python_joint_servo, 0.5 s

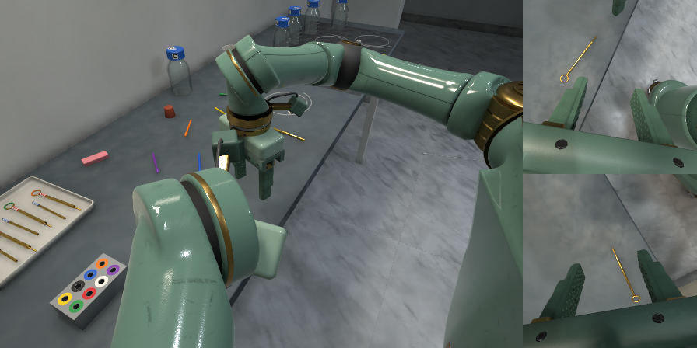R joints 103 38 -72 106 143 -136 66, 518 -170 117, 0 -2 -100, -80 60 -1, 60. L joints 115 36 -83 112 -93 73 -38, 486 6 180, 4 -60 -80, -99 5 -9, 50. Torso joints 177. Camera 403 254 517, 17 -74 -66, -97 -23 0
right.servo_j([1.800, 0.658, -1.261, 1.841, 2.488, -2.381, 1.152])
right.gripper.move(0.060)
left.servo_j([2.015, 0.628, -1.449, 1.959, -1.628, 1.272, -0.671])
left.gripper.move(0.050)
torso.move(0.177)

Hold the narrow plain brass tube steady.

right.servo_j([1.596, 0.504, -1.186, 1.710, 2.243, -2.361, 0.886])
left.servo_j([1.803, 0.744, -1.334, 1.938, -1.525, 1.070, -0.251])
